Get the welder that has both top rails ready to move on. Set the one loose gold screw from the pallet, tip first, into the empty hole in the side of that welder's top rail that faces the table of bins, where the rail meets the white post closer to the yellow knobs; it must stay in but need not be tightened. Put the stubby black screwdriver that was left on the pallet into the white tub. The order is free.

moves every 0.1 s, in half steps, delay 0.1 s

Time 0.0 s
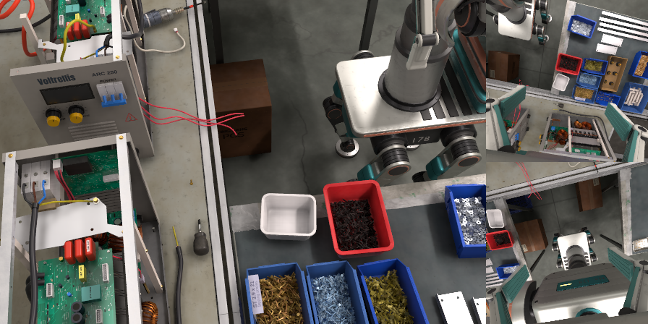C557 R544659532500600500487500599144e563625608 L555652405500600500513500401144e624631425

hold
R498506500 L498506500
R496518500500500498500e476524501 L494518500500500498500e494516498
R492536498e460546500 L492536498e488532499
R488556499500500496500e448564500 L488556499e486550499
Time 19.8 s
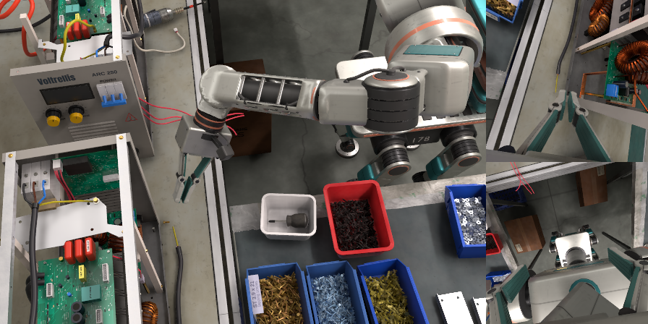C557 R538694531507600501487500599144e528668605 L459772405461580455413452489006e559696404

L498524500478542497503
L498524500478542497500
L498524500478542495500
L496524502478542495500
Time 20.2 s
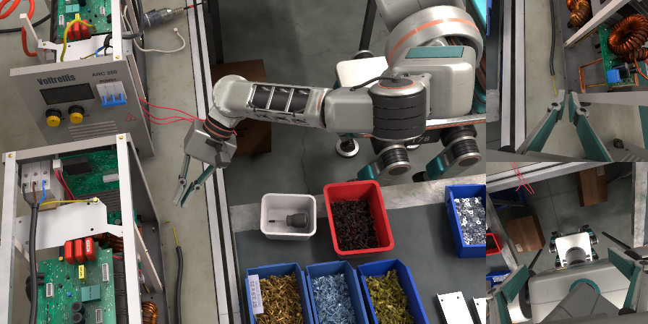C557 R538694531507600501487500599144e528668605 L458776405451575455413454518008e562697402

L496524502478542495503e519518479
L498524502478542497500
L498526500478544497500
L498524500478544497500
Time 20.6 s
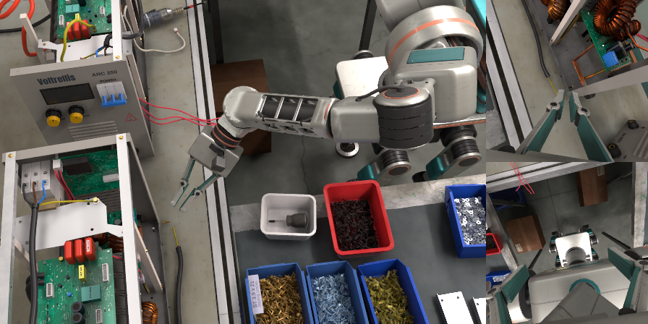C557 R538694531507600501487500599144e528668605 L457780406443571459420461546011e564700399

L496524502478542495500
L496524502480542495500
L494524500480542495503
L490524498480542497500
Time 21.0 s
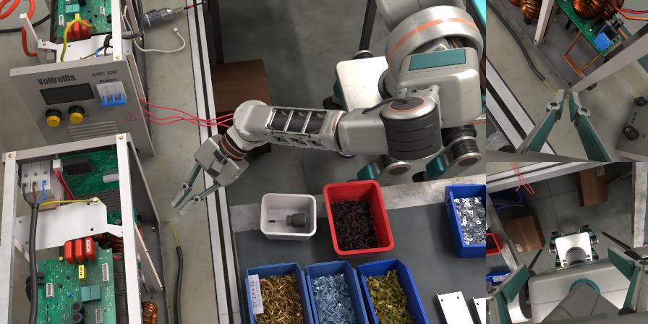C557 R538694531507600501487500599144e528668605 L457785406434567467436473572011e569704395

L484524499478542497500
L480524499478542497500
L478524499478542497500
L480522499480540497500
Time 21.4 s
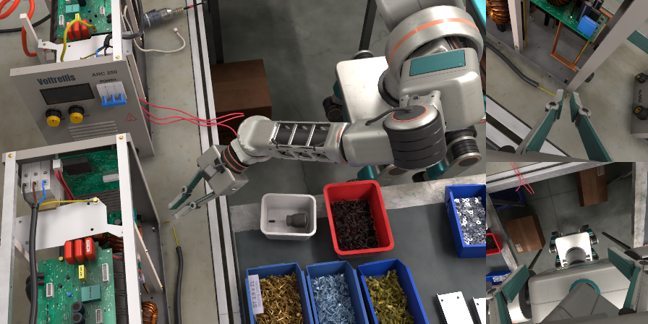C557 R538694531507600501487500599144e528668605 L454790406428565476457485589014e569706393

L480520499482538497500e494500502
L482518499484532497500
L486514499488526499500
L490512498490518498500
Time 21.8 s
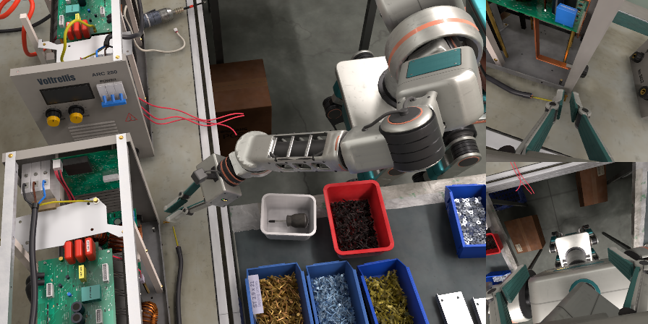C557 R538694531507600501487500599144e528668605 L451793405425564484475495597014e568706394

L494508500494512498500
hold
hold
hold
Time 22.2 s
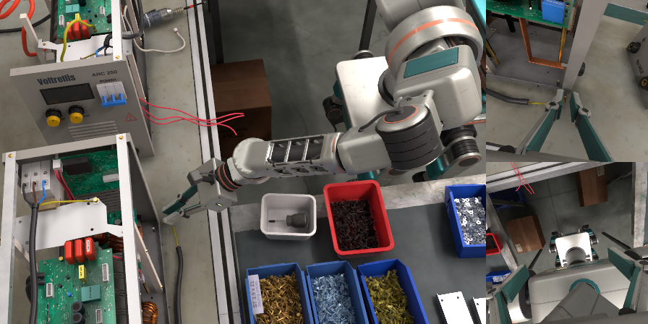C557 R538694531507600501487500599144e528668605 L449794405425564488484500599014e567706394

L496508498
L494516498
L492526496500502500500
L492526496
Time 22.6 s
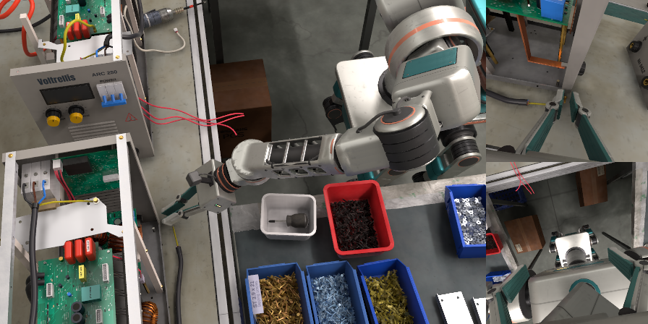C557 R538694531507600501487500599144e528668605 L449796405425565488484500599014e566707394

L494522498
L496512500
hold
hold
